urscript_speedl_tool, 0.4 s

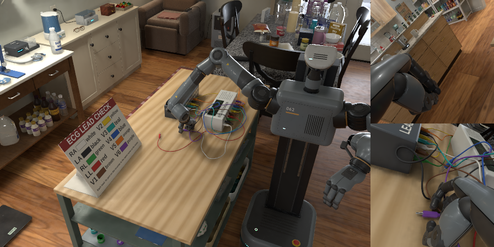R -9 1121 1546, -20 98 9, 65 6 76, 11, tips 17 27 108, 26 66 109, 6 44 75, -13 40 67. L 473 836 757, -16 98 -11, 81 20 56, 0, tips 15 -42 121, 24 -52 125, 6 -51 125, -13 -51 121. Base. Camera 1129, 0 57 82, 100 0 0

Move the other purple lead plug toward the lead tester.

speedl(in_tool([-0.005, 0.001, 0.022, 0.00, 0.00, 0.00]), a=5) # right
rq_move(226) # right
set_thumb([0.000, 0.000, 0.000]) # right
set_index([0.000, 0.000, 0.000]) # right
set_middle([0.000, 0.000, 0.000]) # right
set_ring([0.000, 0.000, 0.000]) # right
speedl(in_tool([0.000, 0.000, 0.000, 0.00, 0.00, 0.00]), a=5) # left
rq_move(255) # left
set_thumb([0.000, 0.000, 0.000]) # left
set_index([0.000, 0.000, 0.000]) # left
set_middle([0.000, 0.000, 0.000]) # left
set_ring([0.000, 0.000, 0.000]) # left
set_base([0.000, 0.000, 0.000])
